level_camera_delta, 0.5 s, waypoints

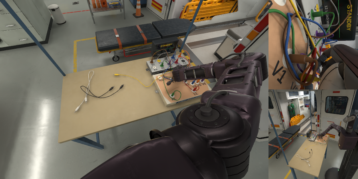R 317 588 500, 61 78 14, -19 -4 98, 15, tips 14 20 92, 15 59 91, 5 36 59, -8 34 52, -18 34 47. Base. Head -32 57. Camera 1495, 0 84 54, 100 0 0

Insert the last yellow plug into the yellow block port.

R489380495496499499501t500499499i498500500m500500503r500500503l501500502 B500500500
